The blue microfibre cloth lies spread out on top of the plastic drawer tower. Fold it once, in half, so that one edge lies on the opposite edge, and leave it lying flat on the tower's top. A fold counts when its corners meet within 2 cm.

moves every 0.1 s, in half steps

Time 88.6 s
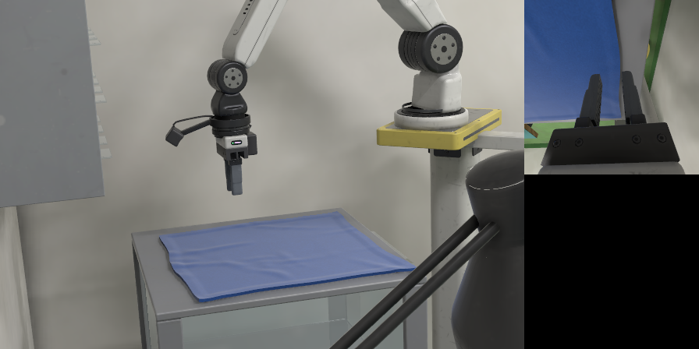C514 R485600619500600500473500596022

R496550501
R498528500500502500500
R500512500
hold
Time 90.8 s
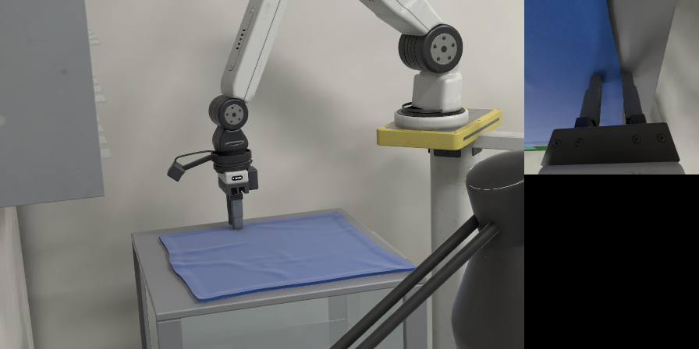C514 R484613619500600500475500597022

R500510500
R500500500
hold
hold
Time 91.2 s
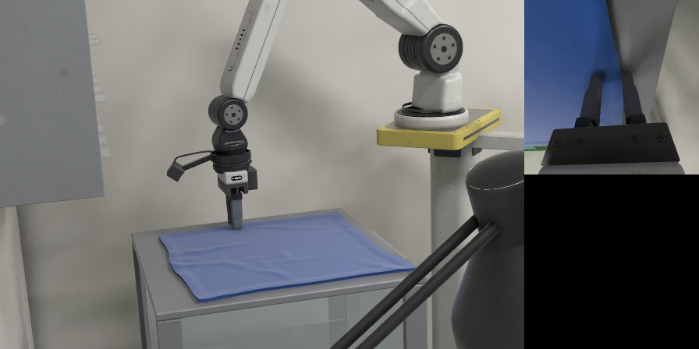C514 R484613619500600500475500597022

hold
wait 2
R500500500500500500495
R500502500
R500504500500500500495
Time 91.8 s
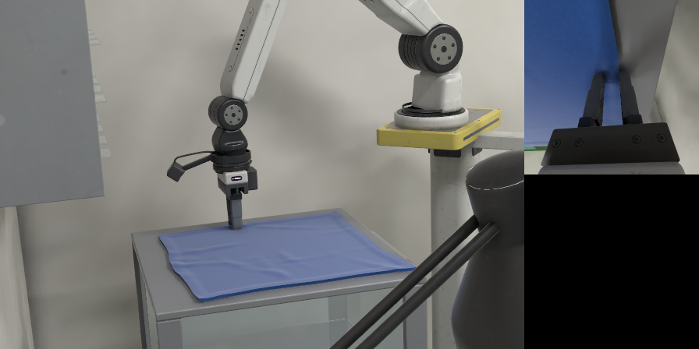C514 R484613619500600500475500597017

hold
R502504500500500500496
hold
R502504500500500500497
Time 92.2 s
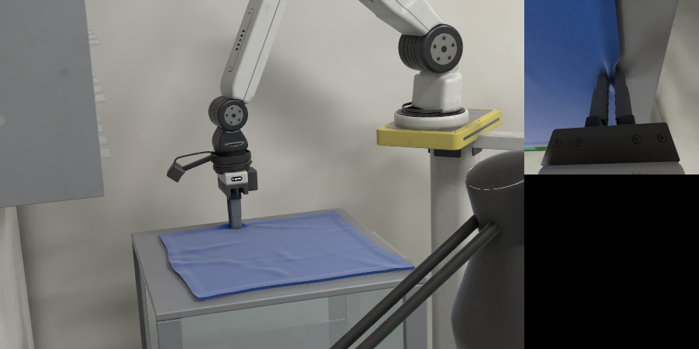C514 R484613619500600500475500597007

hold
hold
R500506502
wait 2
R502502500511500502500
R502498500519500504500
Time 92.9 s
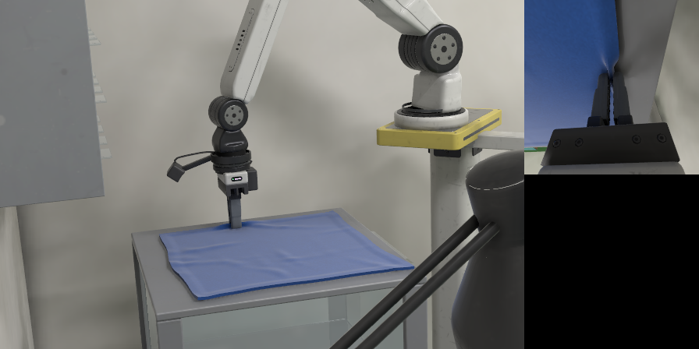C514 R484613619500600502475498597004

R502492498528500507500
R503486493532500510500
R502484491535500512500
R500486492537500511500
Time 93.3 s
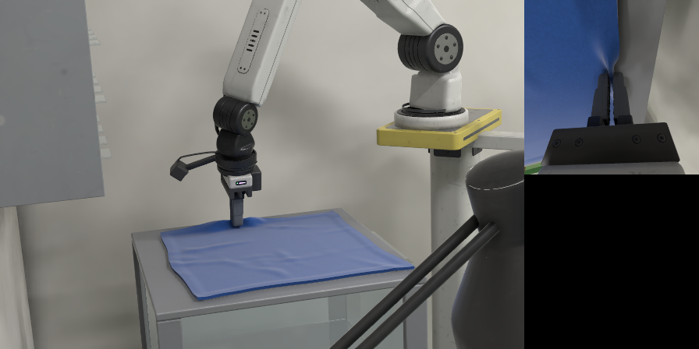C514 R485611618493597525476474594004

R500488492537500511500
R502490491537500511500
R504490487537500511500
R505490485537500511500
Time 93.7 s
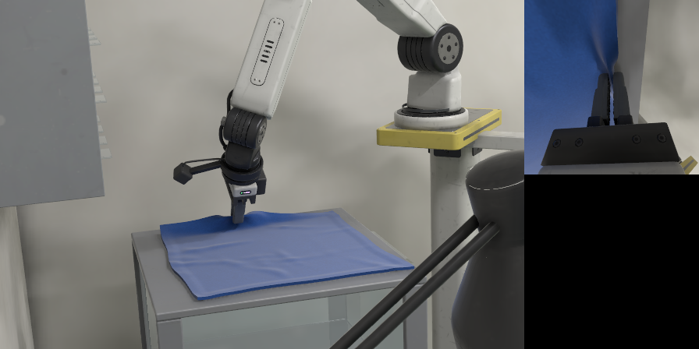C514 R485608616486585550479448583004

R505494483534500510500
R506496480534500510500
R509498474537500511500
R510502468534500510500
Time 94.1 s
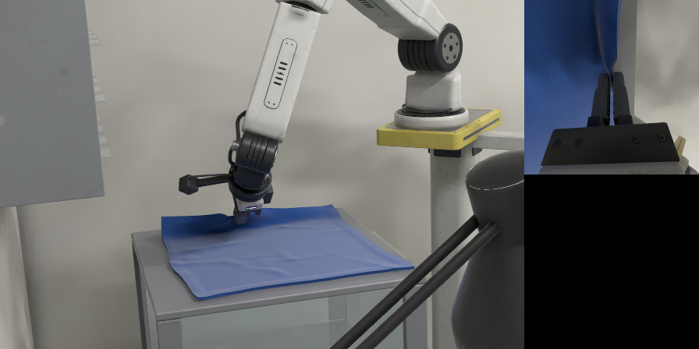C514 R487607611480568571484426566004

R514508455526500507500
R516512446515500505500
R513510453
R510508468
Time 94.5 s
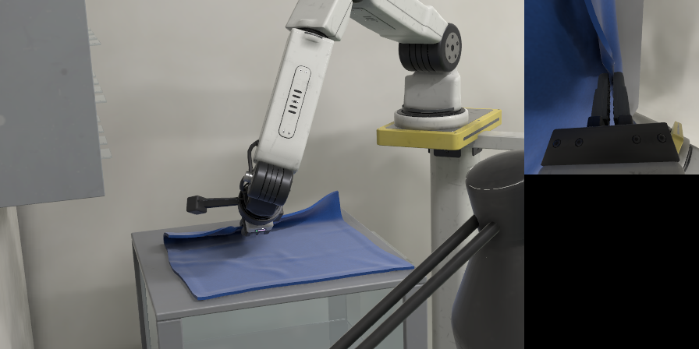C514 R489609601478557579487418555004

R505504483
hold
hold
hold
R506496478
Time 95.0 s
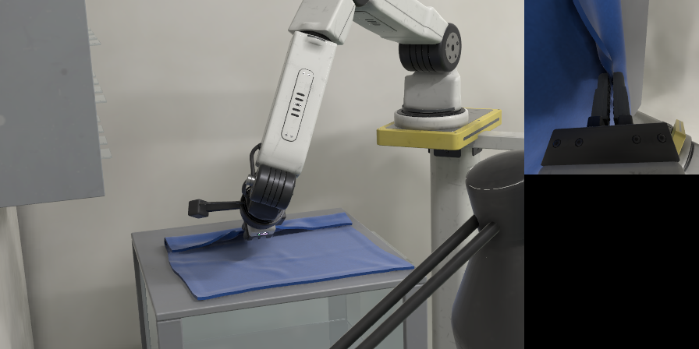C514 R490610599478557579487418556004

R514492455
R519492429
R524496414
R527500407
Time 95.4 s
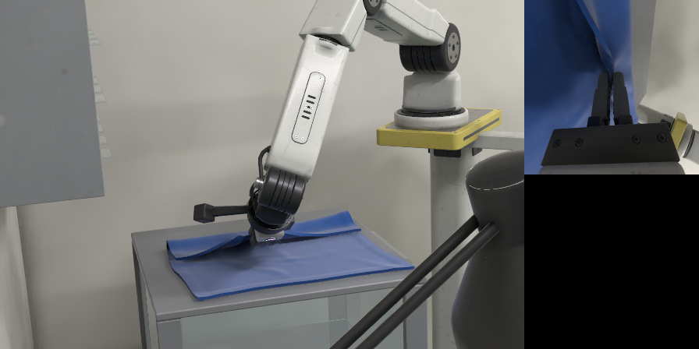C514 R494608585478557579487418556004

R527500407
R527500407
R527502407
R525504410495500497500
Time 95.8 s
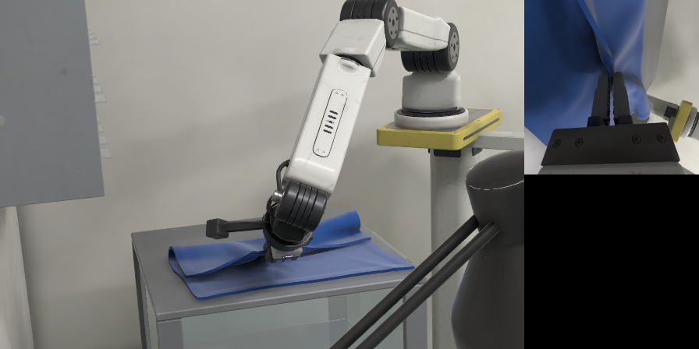C514 R499608564478557579486418556004

R522506416489500496500
R518508433489500498500
R513508453491500498500
R507506474
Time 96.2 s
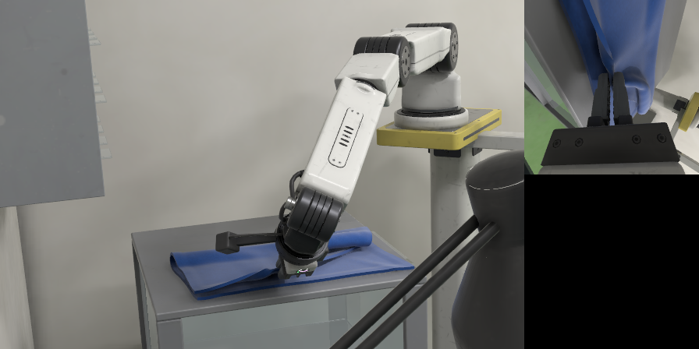C514 R503610549480563575485422561004

hold
R500500500498500500500
hold
hold
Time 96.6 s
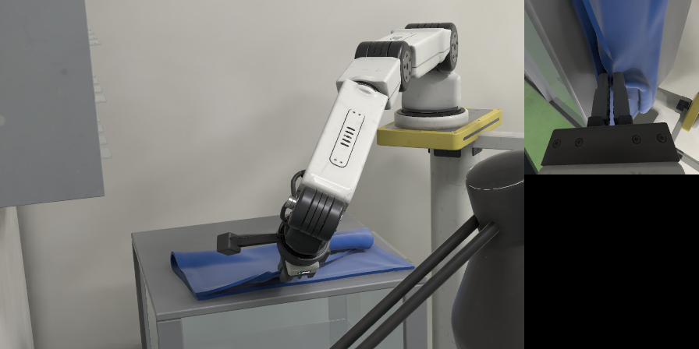C514 R504610548480564574485423563004

R500500498500500500524
R501498496
R505490495498500500500
R511484492493498497500
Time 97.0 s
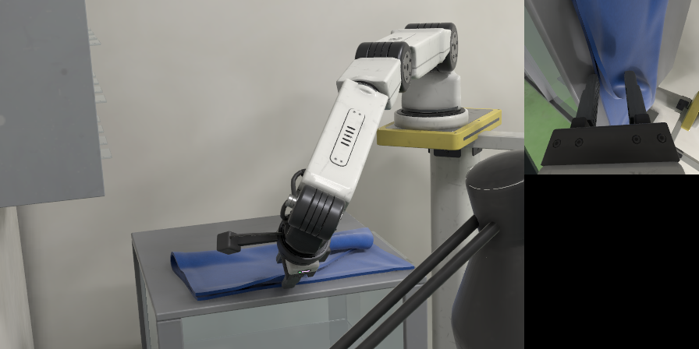C514 R504609548480565573485424563028

R516480497487498494500
R521478504480498492500
R525478513476496492500
R529480521476496490500
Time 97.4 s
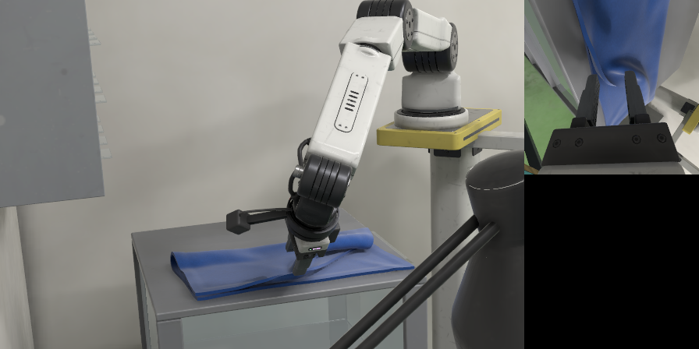C514 R508605548481575564480434572028

R532480526476496490500
R535482534474496491500
R539484543474496491500
R542486549473496489500
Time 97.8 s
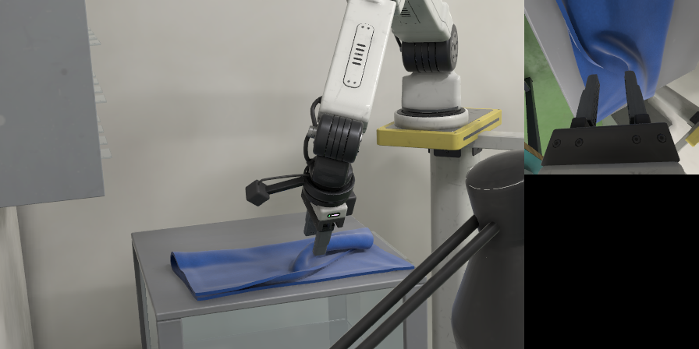C514 R516601555485587547473450583028

R547488554473496489500
R550492560471496489500
R551498563469496488500
R549506562467494486500
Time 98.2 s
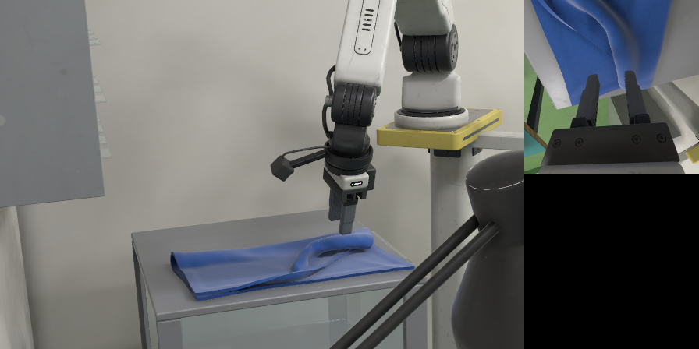C514 R527599568491596526467472590028

R543512555467494486500
R535516544469496488500
R524520528476496490500
R515520515485498495500
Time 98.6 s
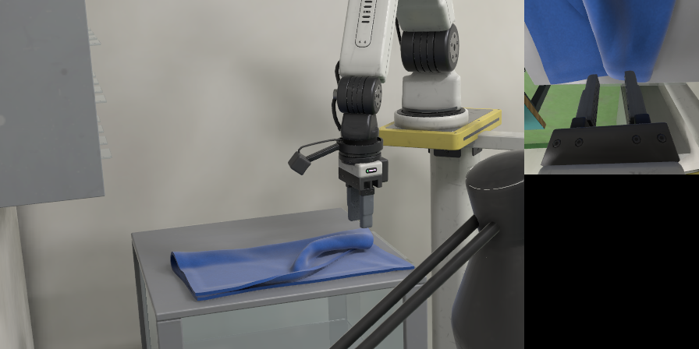C514 R535603577499600504462496593028

R507512507491500498500
R502504502498500498500
hold
hold
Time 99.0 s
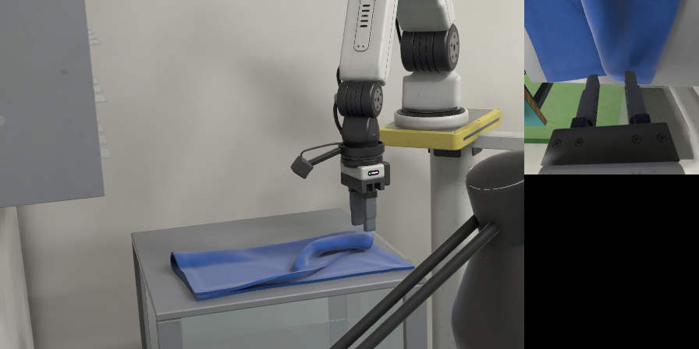C514 R536604578500600500462500593028

R500508500
R500518498
R498524498
R500526498
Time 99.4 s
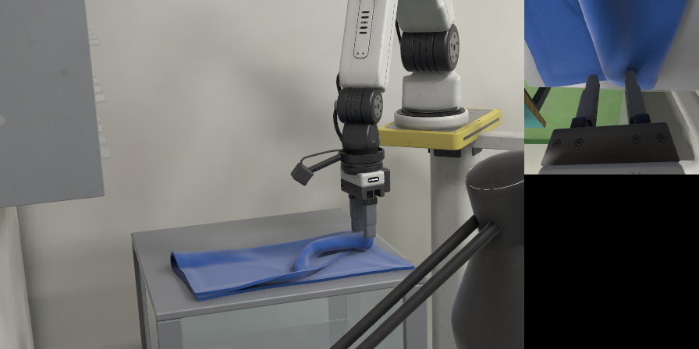C514 R535607578500600500462500592028

R500526500
R500522500
R500514498
R500508500
